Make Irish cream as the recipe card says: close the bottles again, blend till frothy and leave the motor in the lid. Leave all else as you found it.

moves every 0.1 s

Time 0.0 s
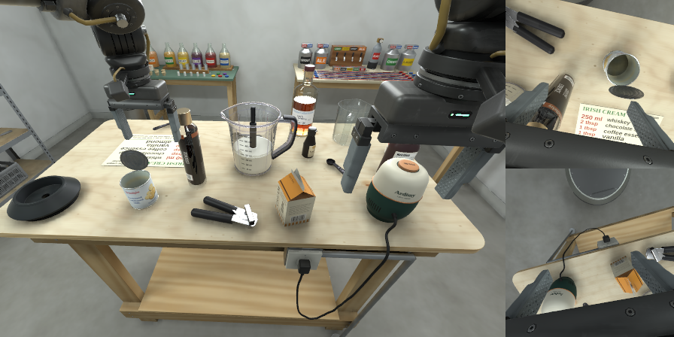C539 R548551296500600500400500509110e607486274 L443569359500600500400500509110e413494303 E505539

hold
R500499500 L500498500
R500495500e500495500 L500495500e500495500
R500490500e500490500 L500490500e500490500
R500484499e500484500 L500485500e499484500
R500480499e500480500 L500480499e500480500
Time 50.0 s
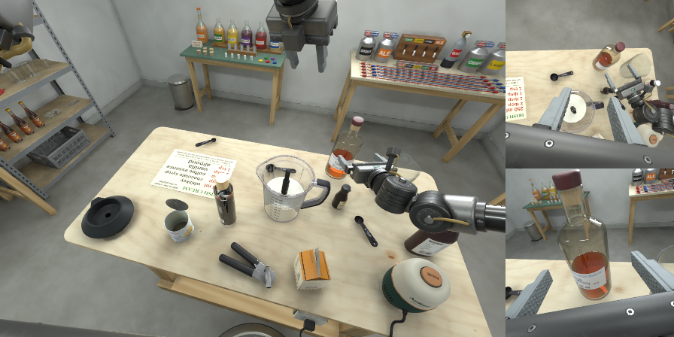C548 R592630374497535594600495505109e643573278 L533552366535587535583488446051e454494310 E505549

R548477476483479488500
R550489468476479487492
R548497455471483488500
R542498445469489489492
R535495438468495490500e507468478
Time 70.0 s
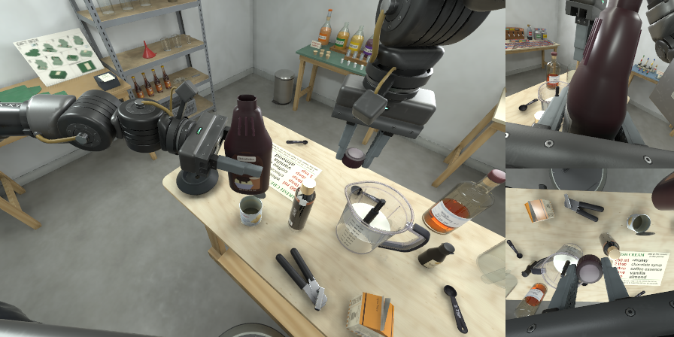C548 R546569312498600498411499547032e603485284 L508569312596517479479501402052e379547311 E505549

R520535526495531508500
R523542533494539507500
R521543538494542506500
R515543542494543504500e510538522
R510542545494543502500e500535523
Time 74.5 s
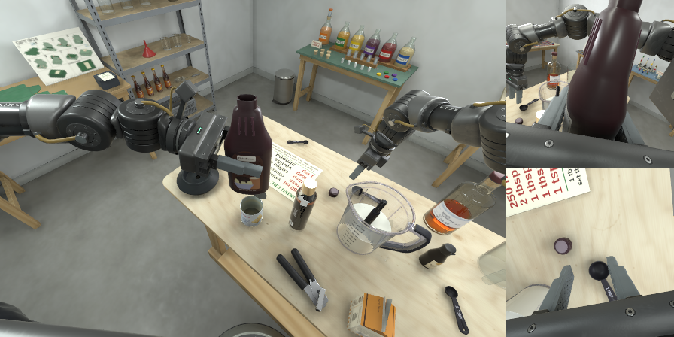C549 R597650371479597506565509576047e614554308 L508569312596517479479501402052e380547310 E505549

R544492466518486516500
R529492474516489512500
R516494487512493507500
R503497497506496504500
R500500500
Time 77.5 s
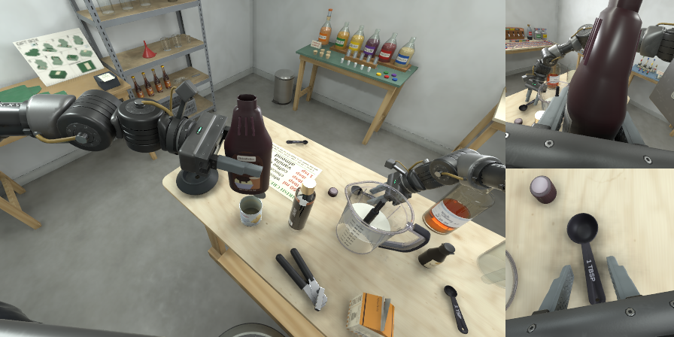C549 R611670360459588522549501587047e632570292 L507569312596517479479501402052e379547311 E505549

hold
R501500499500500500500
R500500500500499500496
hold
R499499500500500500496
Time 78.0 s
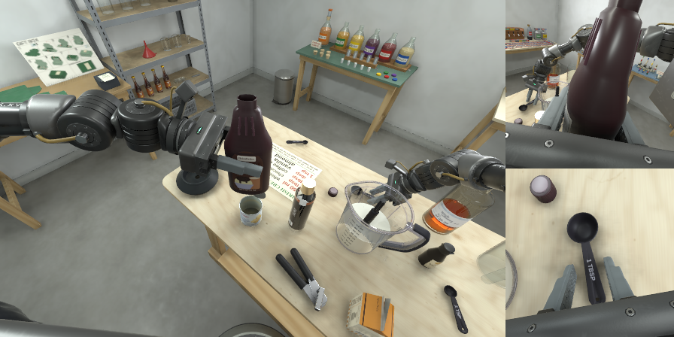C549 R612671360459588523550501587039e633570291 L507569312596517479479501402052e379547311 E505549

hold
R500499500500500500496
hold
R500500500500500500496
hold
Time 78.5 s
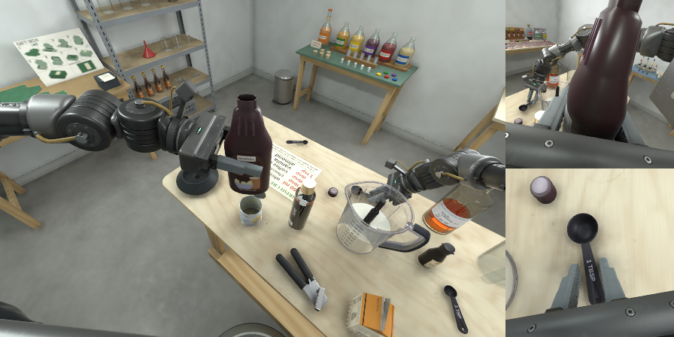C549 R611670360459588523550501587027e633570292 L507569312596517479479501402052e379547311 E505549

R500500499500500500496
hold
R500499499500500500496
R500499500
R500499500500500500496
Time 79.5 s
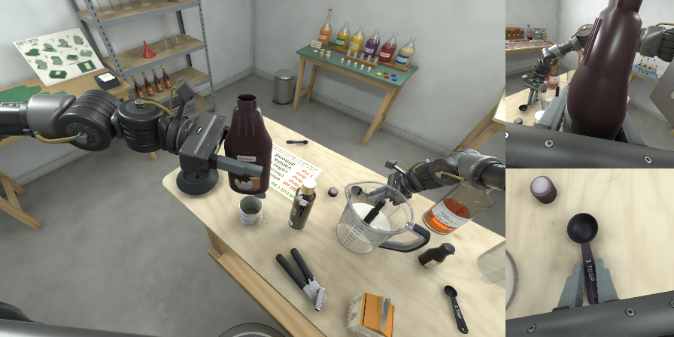C549 R612670360459588523550501587017e633570291 L508569312596517479479501402052e379547311 E505549

hold
hold
R500495500 L506502498498500501500
R500487500 L514506496495500501500
R500474500500501500500 L528513493490501502500
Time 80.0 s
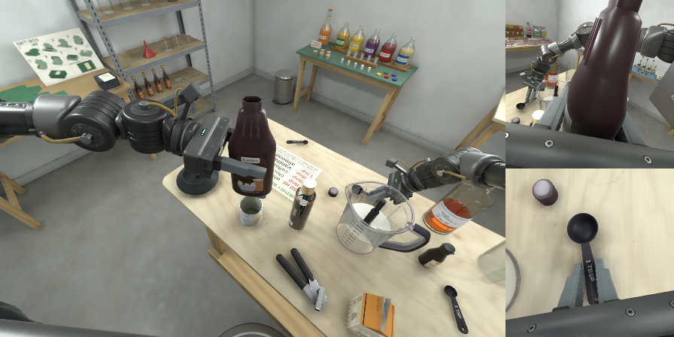C549 R612668360459588523550501587017e634568291 L510570312596517478479498402052e381548313 E505549

R500464497499502501500 L539519490485502504500
R501451494498504502500 L548523488481502506500e549515529
R500443488496505503500 L551524487479502506500e554516527
R499438482495506503500 L552525486477501506500
R496439476495507503500 L551525485476501507500
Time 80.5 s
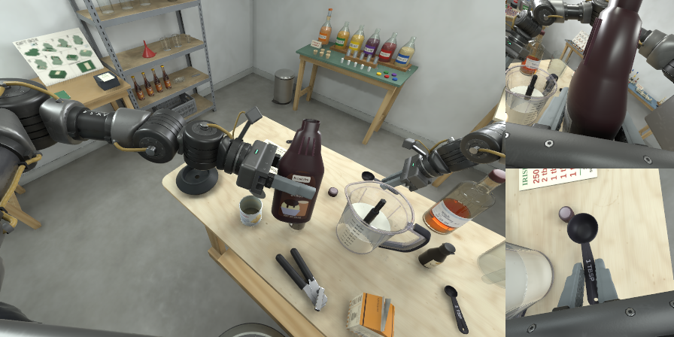C549 R611643356458588522556506583017e642552283 L533581306594517469477465409052e405556326 E505549

R494440472495508503500 L551525486476502507500
R490443469495508503500 L551524486477502507500
R484448467496508502500 L551525487477502506500
R477454465497509500500 L551524487477502506500e554530499
R467465463500509498500 L548523488479501506500e552528495
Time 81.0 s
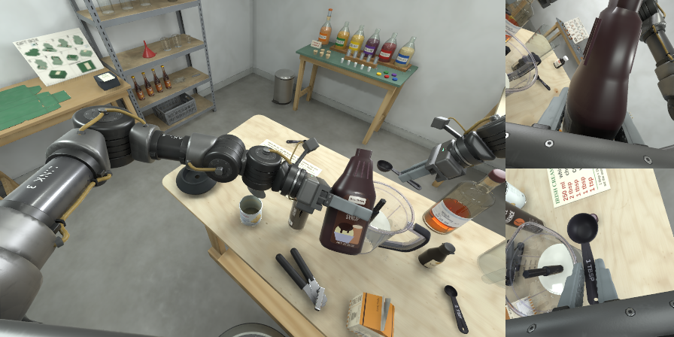C549 R605616341459588523567512573017e652540266 L559594300591513460480429432052e433572329 E505549

R459474462503509496500 L544521488482501506500e547526492
R458480459505507496500 L532516491487501504500e535520492
R465482460505505496500 L520509495492500502500e522513494
R476483469504502498500 L508504498496500501500e510504498
R486486481502501499500 L502500499
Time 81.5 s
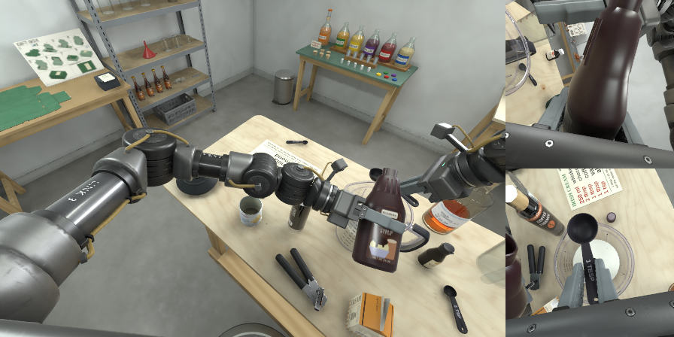C548 R588606322468588534576502566017e655537257 L574602296589510456484416448052e449581326 E505549

R494492492
R498497498
hold
hold
L499499499
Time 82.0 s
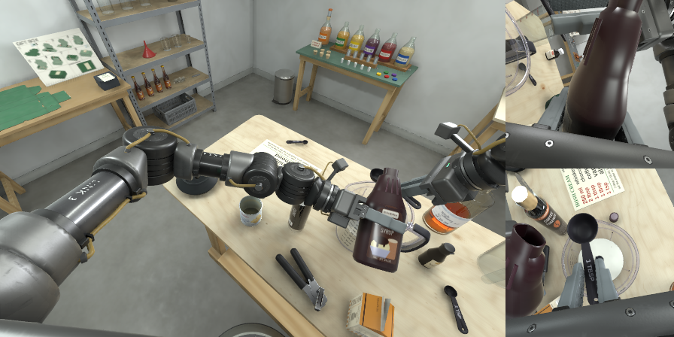C549 R587604320468588535576502565017e655536256 L574602296589510456484416448052e449580326 E505549

hold
hold
R498500500 L499500499
hold
hold
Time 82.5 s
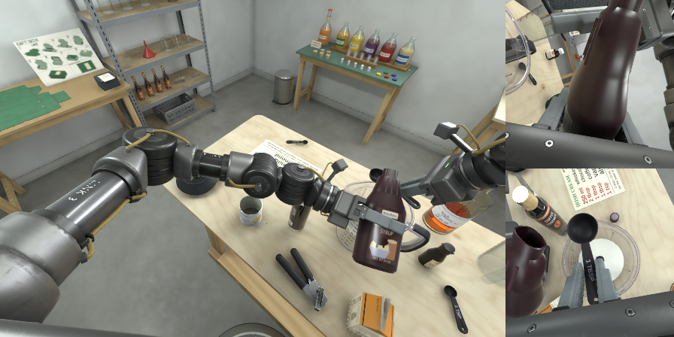C549 R586604320468588535576502565017e655536257 L574602296589510456484416448052e449581326 E505549

hold
L501499503492500503500
L503499506485500505500
L503500508481499506500
L503499508481499506500
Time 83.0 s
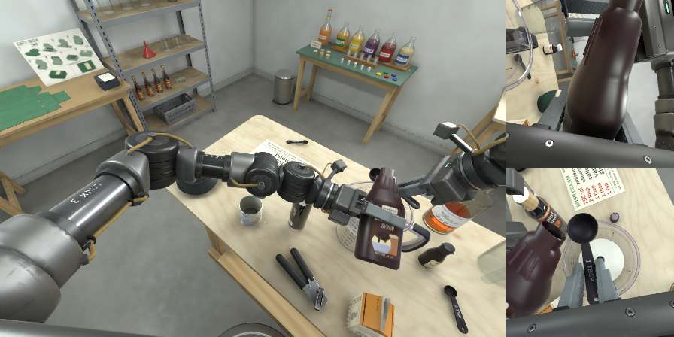C548 R586604320468588535576502565017e655536257 L575602298589507455489408463052e450583325 E505549

L501495504483500505500
L500490500486500504500
L499491498490500503500
L499493499493500502500
hold
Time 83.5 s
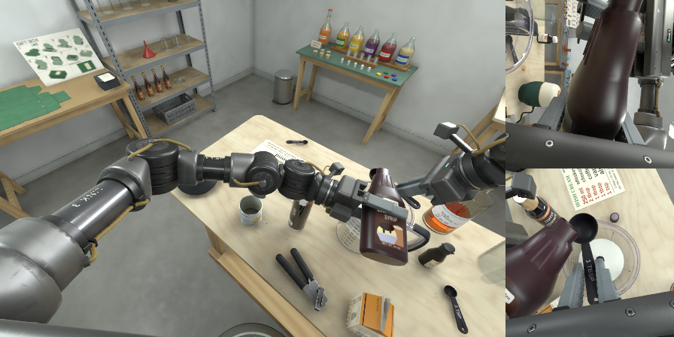C548 R586604320468588535576502565017e655536257 L576599299589503454495401484052e450586324 E505549

hold
hold
hold
hold
hold
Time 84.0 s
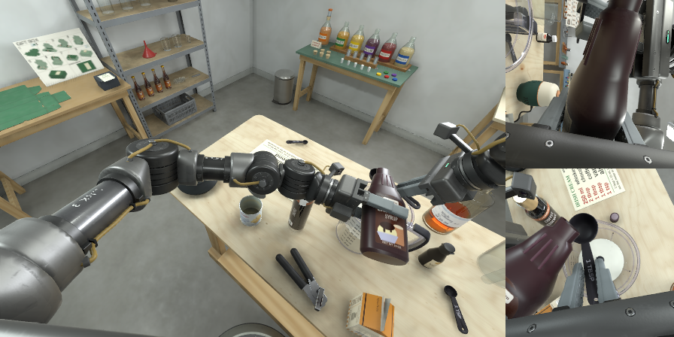C549 R586604320468588535576502565017e655536257 L576599299589503454495401485052e450586324 E505549

hold
hold
L500503500504500499500
L500506500508500498500
L500507501509500497500
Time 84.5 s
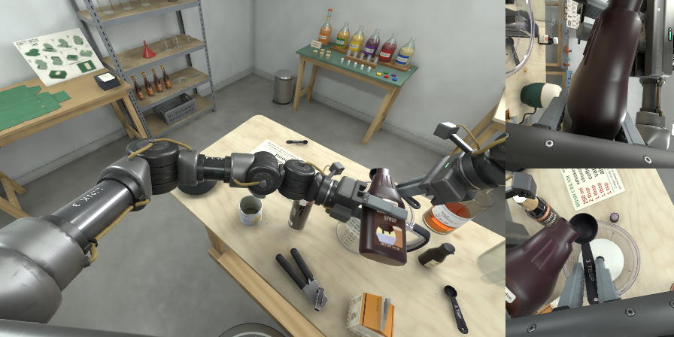C549 R586604320468588535576502565017e655536257 L576601299589504454494402480052e450586324 E505549

L500506501508500497500
hold
hold
hold
hold
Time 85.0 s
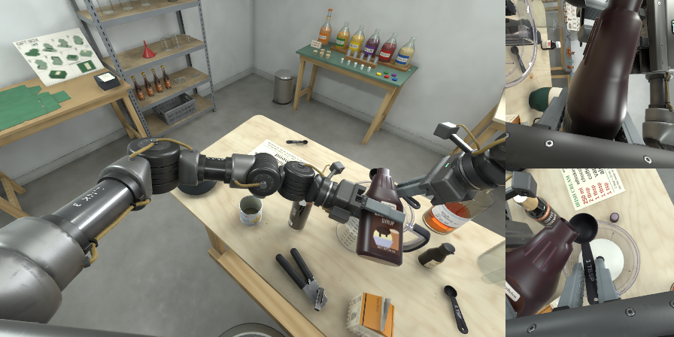C549 R586604320468588535576502565017e655536257 L576602299589505454491404473052e450586324 E505549

hold
hold
L499493499493500503500
L498488498487500505500
L499486498486500504500
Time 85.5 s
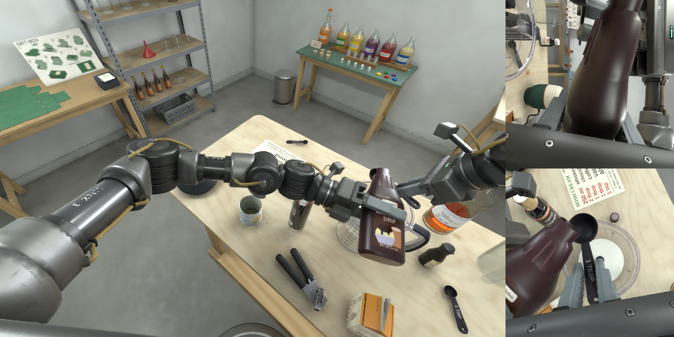C549 R586604320468588535576502565017e655536257 L576600299589504454495402481052e450586324 E505549

L499490498490500503500
L500494499494500502500
L500497499
hold
hold
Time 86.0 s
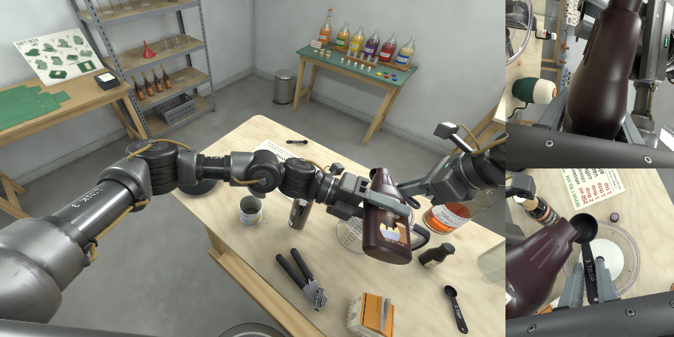C549 R586604320468588535576502565017e655536257 L576598298589503454498400490052e450586324 E505549

hold
hold
hold
L499500500501500499500
L499503500505500498500
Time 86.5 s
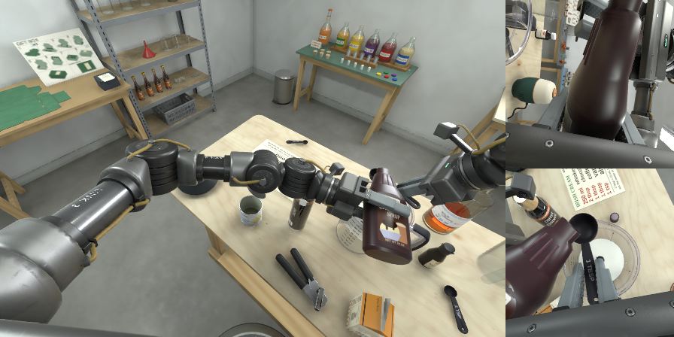C549 R586604320468588535576502565017e655536257 L576598298589502454497401490052e450586324 E505549

L499507500508500497500
L500507500509500497500
L500506500507500498500
L500502500504500499500
hold
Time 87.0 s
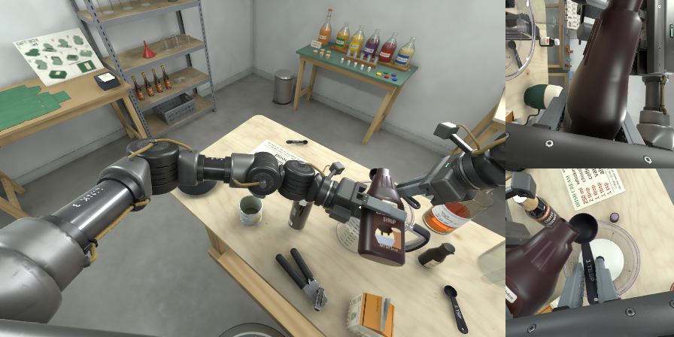C549 R586604320468588535576502565017e655536257 L576601299589505454493403478052e450586324 E505549

L499499500
hold
hold
hold
hold
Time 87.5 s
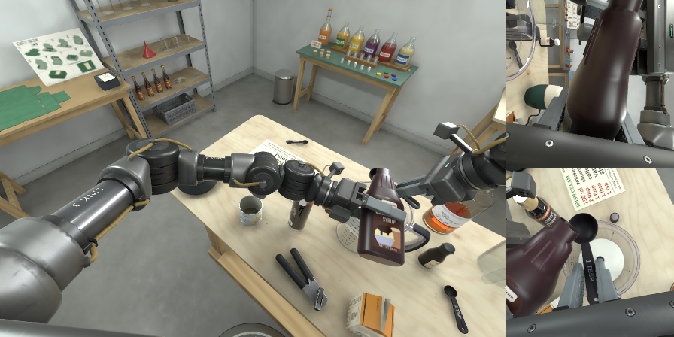C549 R586604320468588535576502565017e655536257 L576601299589505454493403477052e450586324 E505549

hold
hold
L500498499499500500500
L499493499493500502500
L499488498487500504500
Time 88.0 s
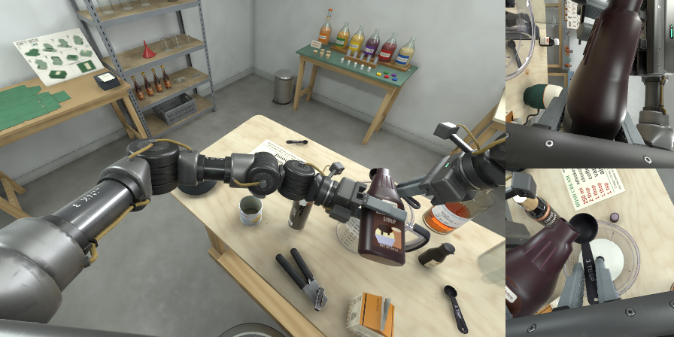C549 R586604320468588535576502565017e655536257 L576600299589504454494402481052e450586324 E505549

L499487499487500504500
L500489499490500503500
L500493500494500502500
hold
hold
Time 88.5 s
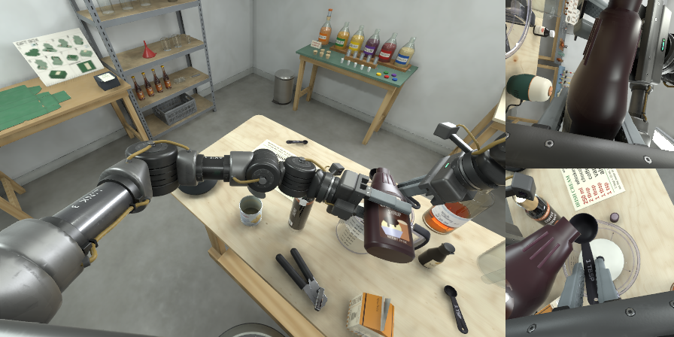C549 R586604320468588535576502565017e655536257 L576597299589501453499400496052e450587324 E505549

hold
L499499499
hold
hold
L499500500501500500500
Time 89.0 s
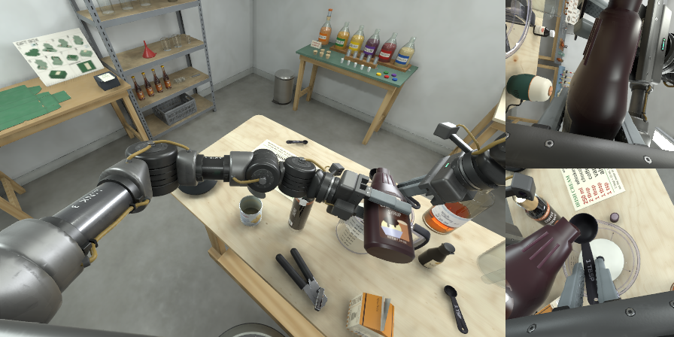C549 R586604320468588535576502565017e655536257 L576597298588501453499400495052e450587324 E505549

L500503500505500498500
L500506500509500497500e501494502
L500507499509500497500
L499506500507500498500
L499503500504500498500
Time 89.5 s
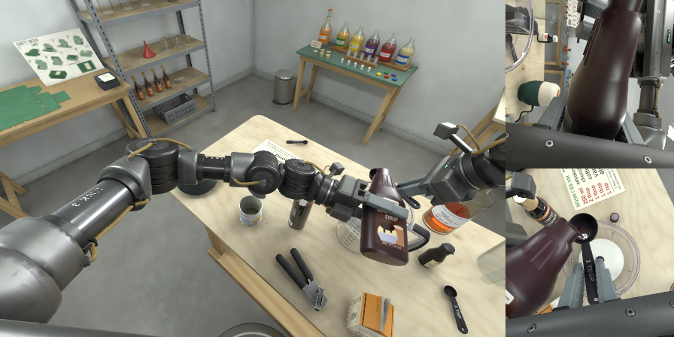C549 R586604320468588535576502565017e655536257 L576600299589504454496401484052e450586324 E505549

L499500500
hold
hold
hold
hold
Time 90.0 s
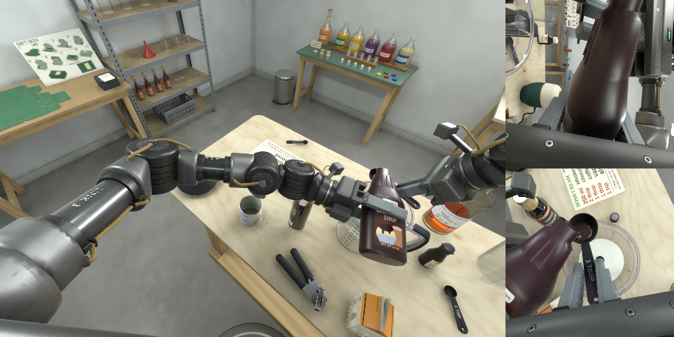C549 R586604320468588535576502565017e655536257 L576600299589503454494402482052e450586324 E505549

hold
L500499500
hold
hold
hold
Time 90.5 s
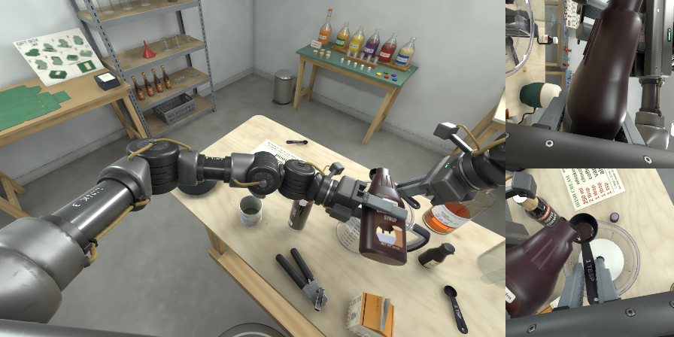C549 R586604320468588535576502565017e655536257 L576600299589503454494402482052e450586324 E505549

hold
hold
hold
hold
L500493500494500502500
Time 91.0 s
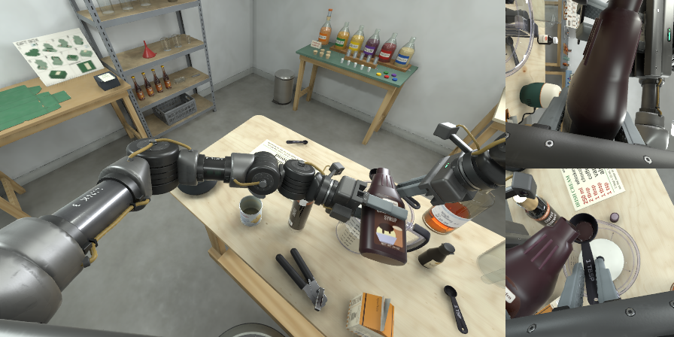C549 R586604320468588535576502565017e655536257 L576600299589503454494402482052e450586324 E505549

L500488501489500504500
L500488501488500504500
L500492500491500503500
L500495499
hold
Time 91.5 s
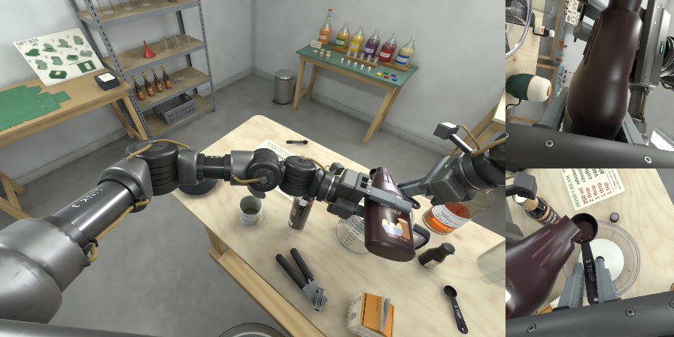C549 R586604320468588535576502565017e655536257 L576596299588501453500400497052e450587324 E505549

hold
hold
hold
hold
hold
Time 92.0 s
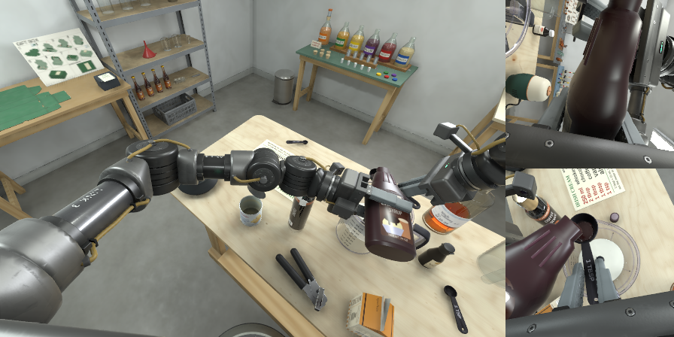C549 R586604320468588535576502565017e655536257 L576596299588501453500400497052e450587324 E505549

hold
hold
L499499500
L499503500504500499500
L499507500508500497500
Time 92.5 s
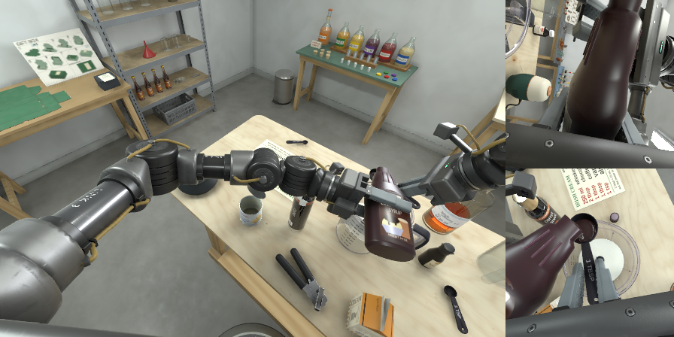C549 R586604320468588535576502565017e655536257 L576597299588502453499400495052e450586324 E505549

L500508499510500497500
L500506499508500497500
hold
L499501500
L499499500
